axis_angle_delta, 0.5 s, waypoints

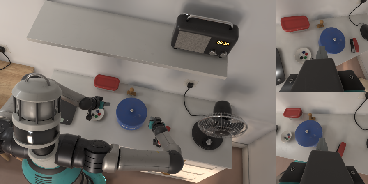R 384 -387 216, 61 19 -77, 7 -98 -18, 0. L 419 -117 221, 46 -38 -81, -25 -92 29, 0. Camera -179 -292 1566, 47 1 -88, 18 -98 8

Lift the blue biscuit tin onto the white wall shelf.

right position: 0.1 0.0 -10.3; gripper: 0.0
left position: 0.0 0.0 -10.2; rotation: 0.46 -0.67 -0.58 0.1
